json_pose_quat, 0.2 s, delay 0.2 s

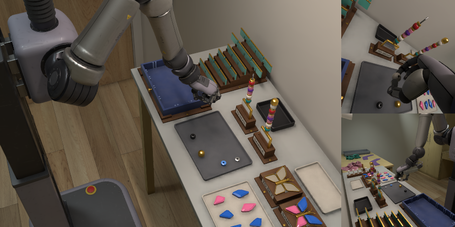R 452 -136 118, 0 0 -100, 82 -57 0, 5, tips 14 26 90, 15 51 91, 5 37 54, -8 34 48. Base. Camera -2 -937 1088, 26 61 -75, 92 -39 0
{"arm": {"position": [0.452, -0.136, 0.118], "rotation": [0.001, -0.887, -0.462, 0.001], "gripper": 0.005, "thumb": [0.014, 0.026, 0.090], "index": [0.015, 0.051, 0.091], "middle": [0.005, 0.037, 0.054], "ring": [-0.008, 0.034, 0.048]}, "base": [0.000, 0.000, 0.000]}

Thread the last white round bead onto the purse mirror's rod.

{"arm": {"position": [0.514, -0.151, 0.204], "rotation": [0.001, -0.887, -0.463, 0.000], "gripper": 0.000, "thumb": [0.016, 0.031, 0.088], "index": [0.016, 0.045, 0.088], "middle": [0.005, 0.038, 0.053], "ring": [-0.008, 0.036, 0.047]}}
